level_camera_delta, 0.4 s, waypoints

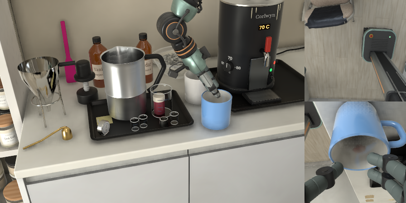R 158 499 936, 52 85 7, -13 -1 99, 30, tips 0 -24 145, 12 23 146, -12 24 147. L 277 198 63, 0 100 0, -21 0 98, 126, tips 0 75 145, 12 -74 147, -12 -74 147. Camera 624, -2 49 87, 100 5 0

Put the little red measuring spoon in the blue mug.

R468447491501500499501t500500500i500500500m500500500 L501500500500500500500
